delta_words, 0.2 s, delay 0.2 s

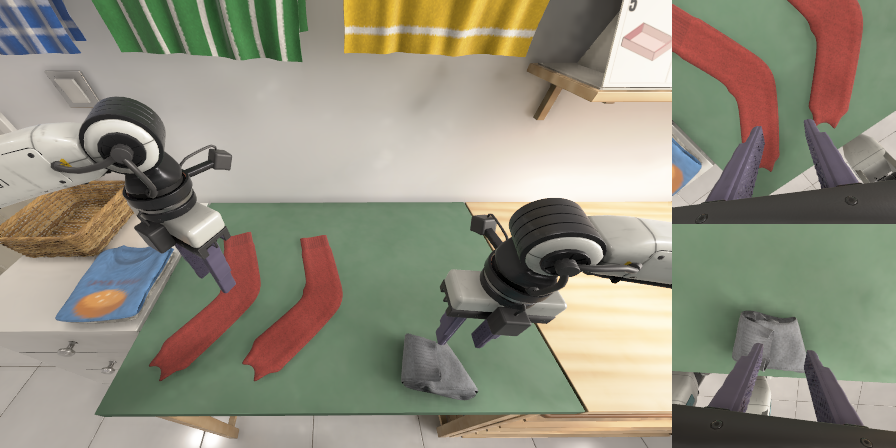R 216 440 163, 0 100 0, 100 0 -8, 51. L -214 372 242, 0 100 0, 87 1 -49, 49. Base. Head 0 45. Camera 1341, 0 71 71, 100 0 0

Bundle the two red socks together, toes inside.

R left 1 away 1 L near 1 tipaway 0 B500500553 E499499
